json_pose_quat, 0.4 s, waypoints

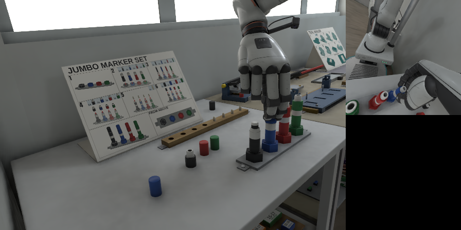R 475 109 965, 0 0 -100, -86 51 0, 17, tips 21 47 177, 34 86 177, 9 84 178, -15 61 79, -31 60 72. Base. Camera 60 553 1167, 87 -37 -32, -42 -90 -10
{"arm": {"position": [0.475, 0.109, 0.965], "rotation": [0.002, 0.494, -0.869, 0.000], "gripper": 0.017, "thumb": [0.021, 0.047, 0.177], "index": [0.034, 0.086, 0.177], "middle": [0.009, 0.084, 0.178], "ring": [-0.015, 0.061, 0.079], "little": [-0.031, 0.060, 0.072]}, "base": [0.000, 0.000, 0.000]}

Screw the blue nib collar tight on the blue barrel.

{"arm": {"position": [0.475, 0.109, 0.964], "rotation": [0.000, 0.495, -0.869, -0.001], "gripper": 0.023, "thumb": [0.021, 0.043, 0.177], "index": [0.034, 0.089, 0.178], "middle": [0.009, 0.088, 0.178], "ring": [-0.015, 0.062, 0.079], "little": [-0.030, 0.059, 0.072]}}
